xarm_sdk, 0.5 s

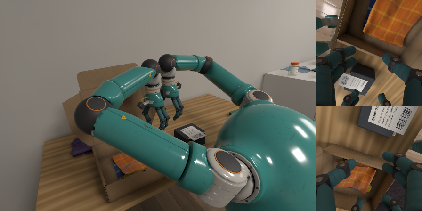R 414 -58 996, 0 0 -100, -100 7 0, 46, tips 0 -32 146, 12 31 147, -12 31 146. L 418 53 995, 1 1 -100, 100 -7 1, 45, tips 0 32 145, 12 -31 147, -12 -31 147. Base. Camera -5 559 1362, 57 -72 -39, -80 -59 -9
right.set_servo_cartesian([414.2, -57.9, 995.8, -179.8, -0.3, -93.7])
right.set_gripper_position(309)
right.move_thumb(0.0, -32.1, 145.5)
right.move_index(11.5, 30.9, 146.6)
right.move_middle(-11.5, 30.8, 146.4)
left.set_servo_cartesian([417.9, 52.7, 994.7, 179.4, -0.5, 86.0])
left.set_gripper_position(307)
left.move_thumb(0.0, 31.8, 145.2)
left.move_index(11.5, -30.7, 146.6)
left.move_middle(-11.5, -30.8, 146.5)
base.move(0.0, 0.0, 0.0)

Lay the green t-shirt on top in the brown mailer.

right.set_servo_cartesian([404.9, -133.8, 999.5, -180.1, -0.3, -81.6])
right.move_thumb(0.0, -32.5, 145.5)
right.move_index(11.5, 31.1, 146.6)
right.move_middle(-11.5, 31.0, 146.3)
left.set_servo_cartesian([383.4, -18.6, 997.4, 179.8, -0.2, 97.5])
left.set_gripper_position(305)
left.move_thumb(0.0, 32.0, 145.2)
left.move_index(11.5, -30.9, 146.5)
left.move_middle(-11.5, -31.0, 146.5)
base.move(0.0, -0.1, 0.0)
